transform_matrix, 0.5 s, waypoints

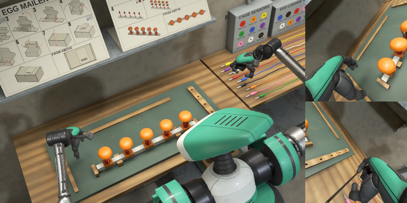R 531 -396 182, 1 1 -100, 90 43 1, 18, tips 17 24 107, 17 70 108, 6 44 74, -10 40 66, -21 39 59. L 534 389 181, 0 1 -100, -90 43 0, 68, tips 15 -5 124, 24 -88 125, 6 -88 125, -10 -40 66, -21 -39 60. Base. Camera -423 447 1306, 65 -27 -71, -46 -88 -9
right matrix: -0.427 0.904 0.009 0.531 0.904 0.427 0.015 -0.396 0.009 0.015 -1.000 0.182; gripper: 0.018; thumb: 0.017 0.024 0.107; index: 0.017 0.070 0.108; middle: 0.006 0.044 0.074; ring: -0.010 0.040 0.066; little: -0.021 0.039 0.059
left matrix: -0.429 -0.903 0.004 0.534 -0.903 0.429 0.007 0.389 -0.008 -0.001 -1.000 0.181; gripper: 0.068; thumb: 0.015 -0.005 0.124; index: 0.024 -0.088 0.125; middle: 0.006 -0.088 0.125; ring: -0.010 -0.040 0.066; little: -0.021 -0.039 0.060
base: 0.000 0.000 0.000

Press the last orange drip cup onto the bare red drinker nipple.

done
